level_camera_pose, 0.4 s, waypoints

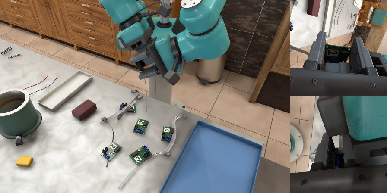R 15 342 524, 50 83 -27, -21 -18 -96, 16. L -17 345 486, -87 48 8, -46 -86 21, 39. Camera 1395, -1 68 73, 100 1 0
R504586381550583473479482404016 L496586372413548508454414521039

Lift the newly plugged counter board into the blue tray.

R503586381550583473479482404031 L496586372413548508454414521026
